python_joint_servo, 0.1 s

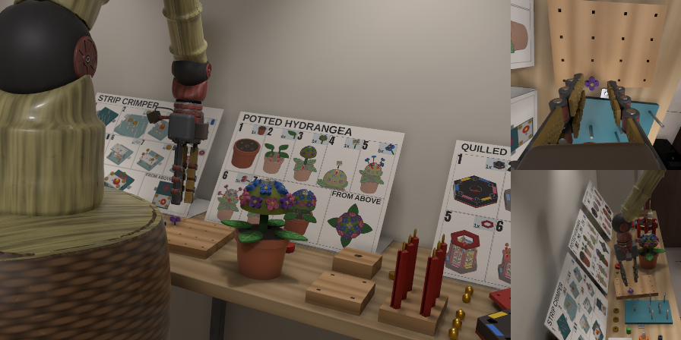R joints -36 32 20 94 0 40 93, 488 334 92, -8 -6 -99, -83 -55 10, 33. Torso joints 259. Base. Camera -255 -707 412, 67 72 -19, 74 -66 8
arm.servo_j([-0.630, 0.553, 0.346, 1.634, -0.001, 0.703, 1.617])
arm.gripper.move(0.033)
torso.move(0.259)
base.move(0.000, 0.000, 0.000)

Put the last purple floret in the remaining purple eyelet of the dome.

arm.servo_j([-0.644, 0.526, 0.384, 1.679, 0.002, 0.558, 1.697])
